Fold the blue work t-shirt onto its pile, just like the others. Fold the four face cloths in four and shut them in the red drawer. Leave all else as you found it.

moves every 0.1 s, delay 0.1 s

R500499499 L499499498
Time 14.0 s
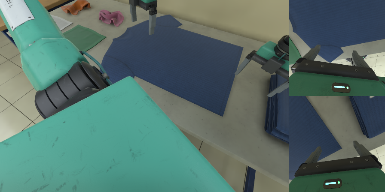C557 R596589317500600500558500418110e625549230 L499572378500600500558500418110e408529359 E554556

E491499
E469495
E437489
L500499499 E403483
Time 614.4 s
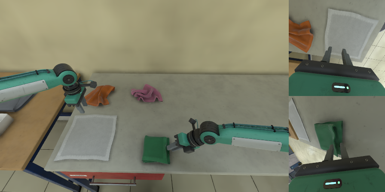C546 R532662312442581503581558505023e646587278 L422633352500600500499500400035e355565289 E500546

R501484507505487487500
R501483508505488487500
R501481508506487487503
R500480509506487487500
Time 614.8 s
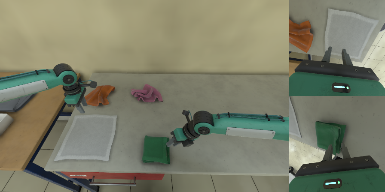C546 R533655315460592499589538526032e640582289 L422633352500600500499500400035e355565289 E500546

R500479510505487487500
R500478512505488487500
R500478511505489488500e482481524
R500485507503493493500
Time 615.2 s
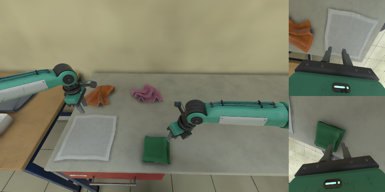C546 R533647320478598501587519545032e633575299 L422633352500600500499500400035e355565289 E500546

R500494502501497497503
hold
hold
hold
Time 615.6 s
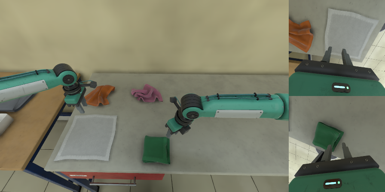C546 R533644321483599502586514549035e632574301 L422633352500600500499500400035e355564289 E500546

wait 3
L501499499
L502499499 B500501500
L503499499 B500503500
L504499499 B500504500
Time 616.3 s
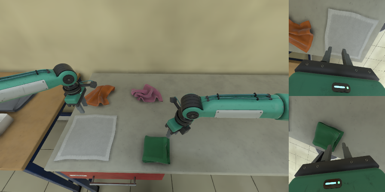C546 R533644321483598502586514549035e631574301 L422633352500600500499500400035e355565289 E500546

L504499499 B500504500
L505499499 B500505500
L507499499 B499506500
L508499499 B499507500
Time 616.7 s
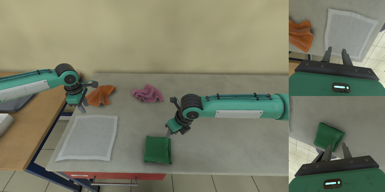C546 R533644321483598501586514549035e631574301 L424633352500600501499501400035e356565290 E500546

L508499499 B500508500
L508499499 B500509500
L509500500 B499509500
L511499500 B499510500
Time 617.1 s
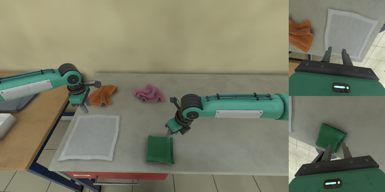C546 R533644321483598502586514549035e631574301 L427633352500600501499501400035e357565292 E500546

L512498499 B500511500
L512499499 B500512500
L512500500 B499513500
L514499500 B499513500
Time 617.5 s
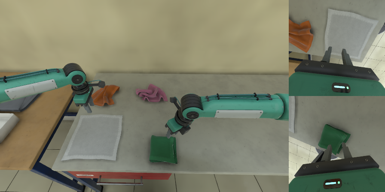C546 R533644321483598502586514549035e631574301 L431633353500600501499501400035e359565295 E500546

L514499499 B499514500
L515499499 B499514500
L516499500 B499515500
L515499500 B500515500
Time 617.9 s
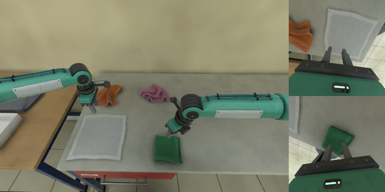C546 R533644321483598502586514549035e631574301 L437633353500600500499500400035e363566299 E500546

L516499500e510498511 B500516500
L516499500 B499517500
L517499500 B499517500
R500499498 L517499499 B499517500
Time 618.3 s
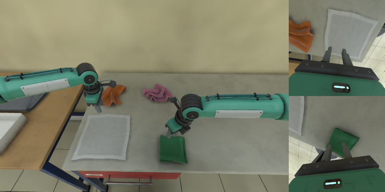C546 R533644321483598501586514549035e630574300 L445633353500600500499500400035e367566304 E500546

L518499500 B499517500
L518499500 B499518500
L518499500 B499518500
L518499500 B499518500
